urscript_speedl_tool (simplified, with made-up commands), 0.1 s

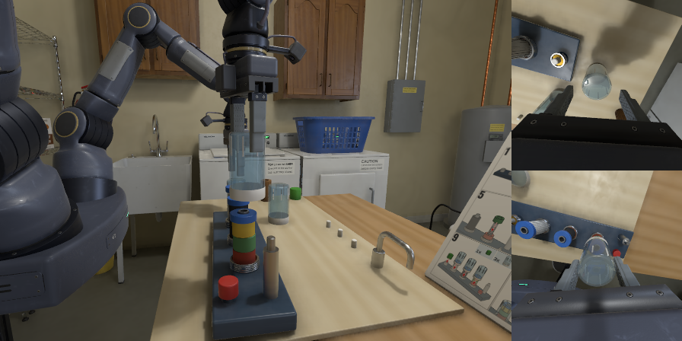R -14 30 427, 0 100 0, 46 0 -89, 57. L -59 135 788, 0 100 -1, -36 1 93, 78. Base. Camera 280, 0 17 99, 100 0 0

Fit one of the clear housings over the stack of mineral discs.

right: speedl(in_tool([-0.012, 0.002, 0.019, 0.00, -0.01, -0.13]), a=5)
right: rq_move(134)
left: speedl(in_tool([0.000, 0.000, 0.000, 0.00, 0.00, 0.00]), a=5)
left: rq_move(74)
set_base([0.000, 0.000, 0.00])
